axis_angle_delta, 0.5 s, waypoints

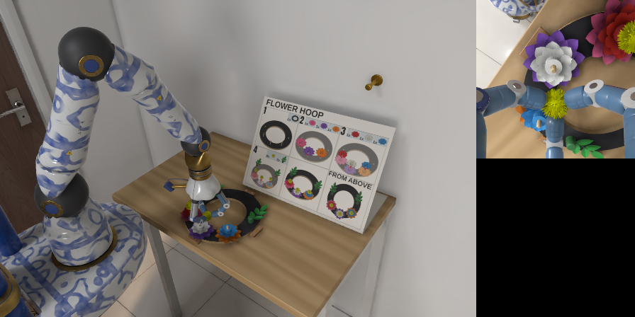R 346 -143 64, -1 2 -100, 99 17 0, 20, tips 0 -18 132, 16 9 132, -16 8 132. Base. Camera -163 -756 777, 61 57 -56, 64 -77 -8

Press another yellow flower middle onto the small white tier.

position: -1.3 1.3 -0.4; rotation: -0.97 -0.13 0.22 0.2; gripper: 0.6; thumb: 0.0 1.3 -0.9; index: -1.8 -1.2 -1.6; middle: 1.8 -1.0 -1.4
base: 0.0 0.0 0.0
